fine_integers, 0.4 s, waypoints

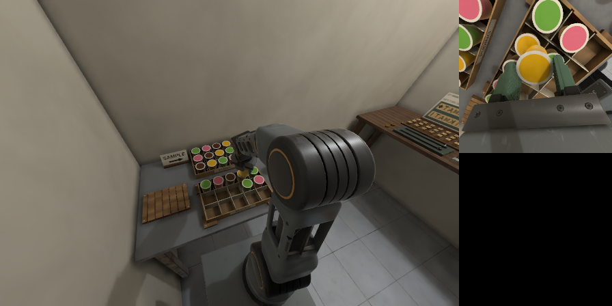R 427 -65 134, 19 -18 -96, -69 -73 0, 50. Camera 18 141 662, 68 -22 -70, -31 -95 0
42724,-6499,13423,28061,-11176,3801,4976

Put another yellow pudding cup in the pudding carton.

38507,-437,11052,28097,-11198,3728,4772
